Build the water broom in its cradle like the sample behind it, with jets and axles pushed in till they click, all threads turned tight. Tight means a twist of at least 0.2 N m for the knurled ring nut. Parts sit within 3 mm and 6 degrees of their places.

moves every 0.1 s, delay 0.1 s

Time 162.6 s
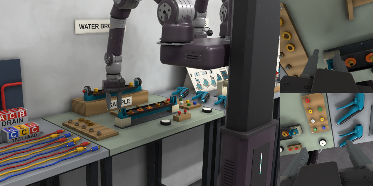C513 R573556706500600499573501568094e583438672 L462602624500600501592499539038e480481605

L454503471500476501500
L457504473500476501500
L466508478500481501500
L479512487500489501500
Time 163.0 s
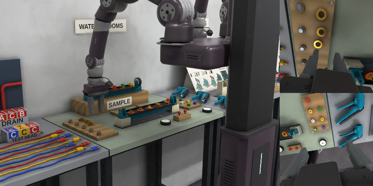C513 R573555706500600499573501568094e583438672 L445604613500600501575499566038e469485595

L491512494
hold
hold
hold
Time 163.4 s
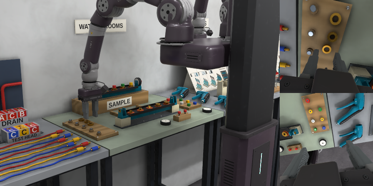C513 R573555706500600499573501568094e583438672 L442608612500600501573500568038e468488594

hold
L500505500
L500510501
L500514501
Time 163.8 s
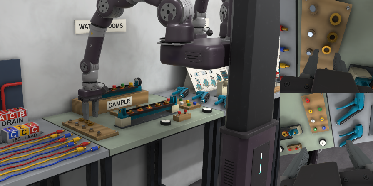C513 R573555706500600499573501568094e583438672 L442610612500600501573500568038e468490595

L500514501
L500513500
L500510499500500500500
L500505499
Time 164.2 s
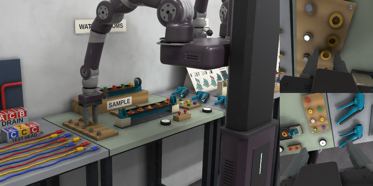C513 R573555706500600499573501568094e583438672 L442615613500600500573500568038e467496595

L501501499
hold
L501499499500500500462
hold
hold
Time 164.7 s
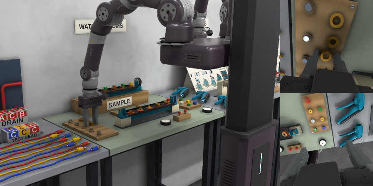C513 R573555706500600499573501568094e583438672 L442616612500600500573500568025e467496595

hold
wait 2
L500491500
L500481500
L500467499
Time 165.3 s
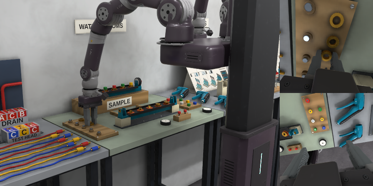C513 R573555706500600499573501568094e583438672 L442614613500600500573500568025e468493595

L502458500500498500500
L512459505500492500500
L525468512500484499500
L537481519500476499500
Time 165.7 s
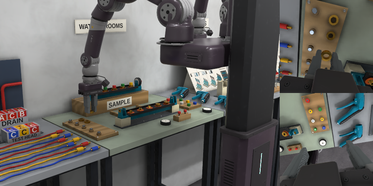C513 R573555705500600499573501568094e583438672 L445598614499600501567500574025e472478596

L545493524500470499500
L548500526501468499500
L549501526501467499500
L550501525501466499500
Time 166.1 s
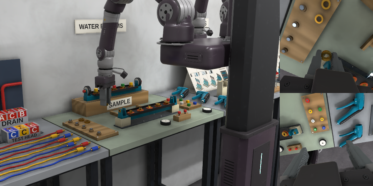C513 R573556706500600499573501568094e583438672 L463596624499600500531500595025e483474606

L550500525501467499500
L549500526501467499500
L549501526501467499500
L549501525501467499500
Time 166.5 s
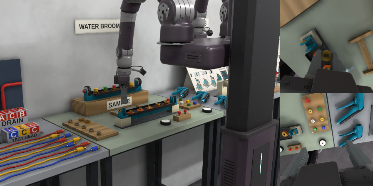C513 R573555706500600499573501568094e583438672 L483596635499600499484500599025e497474615

L549501525501467499500
L547502523501468498500
L542504521501471498500
L528508514501481499500
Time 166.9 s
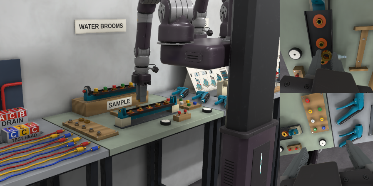C513 R573556706500600499573501568094e583438672 L503597645499600499441500581025e511476621

L515512507501491500500
L506509501501497500500
hold
L500500499
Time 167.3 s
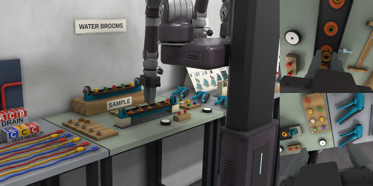C513 R573556706500600499573501568094e583438672 L508600648499600500431500573025e514479622

hold
hold
L500501499
L500503499
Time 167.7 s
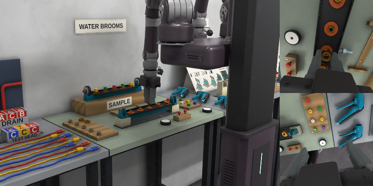C513 R573556706500600499573501568094e583438672 L508601648499600500431499573025e514479623

L500504499
L500504499
L500504499
L500504499
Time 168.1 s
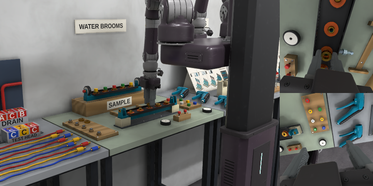C513 R573556706500600499573501568094e583438672 L508603648499600500432500573025e514481623

L500505498
L500505498
hold
L500499499
